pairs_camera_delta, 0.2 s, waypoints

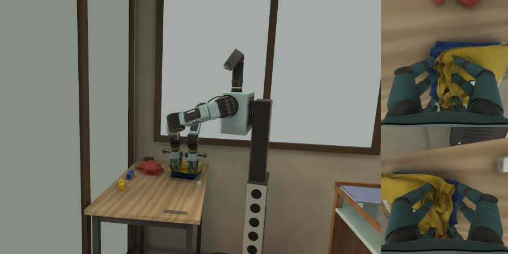R 19 280 1924, 2 92 40, -20 39 -90, 45, tips 18 -31 131, 19 31 131, -19 30 131, -19 -31 131. L -95 271 1952, 2 92 40, 28 -39 88, 33, tips 19 26 130, 19 -23 130, -19 -23 130, -19 24 130. Base. Camera 1450, 4 -99 -16

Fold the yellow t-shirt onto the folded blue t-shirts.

R: position x=-1 y=+1 z=-3 rotation rx=-3.6 ry=-0.2 rz=+0.6 thumb thumb_x=+0 thumb_y=+0 thumb_z=+0 index index_x=+0 index_y=+0 index_z=+0 middle middle_x=+0 middle_y=+0 middle_z=+0 ring ring_x=+0 ring_y=-1 ring_z=-1 | L: position x=-1 y=+2 z=-4 rotation rx=-3.1 ry=-0.8 rz=+1.1 grip=-7 thumb thumb_x=+0 thumb_y=-3 thumb_z=-1 index index_x=+0 index_y=+4 index_z=+0 middle middle_x=+0 middle_y=+4 middle_z=+0 ring ring_x=+0 ring_y=-4 ring_z=+0 | base forward=+0 left=+0 turn_left=+0.0
